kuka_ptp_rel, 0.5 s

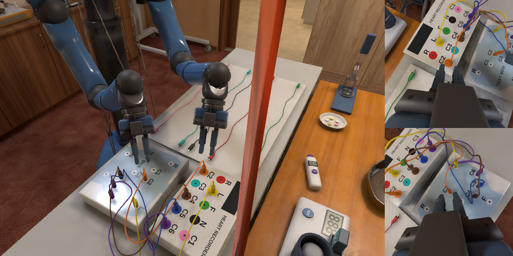R joints -12 38 93 -17 -100 21, 705 -143 110, 55 -17 -82, -28 -96 1, 22. L joints -9 54 63 20 -87 -32, 781 35 119, 41 -40 -82, -70 -71 -1, 22. Torso joints 532. Base. Camera 1226 -265 677, -65 37 -66, 50 86 -1

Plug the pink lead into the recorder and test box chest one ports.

R: PTP_REL {A1 0.75, A2 16.48, A3 -20.56, A4 -0.39, A5 -1.75, A6 -21.66}
R: GRIP(42.5)
L: PTP_REL {A1 3.50, A2 -1.83, A3 11.76, A4 1.36, A5 -7.67, A6 -9.23}
L: GRIP(42.5)
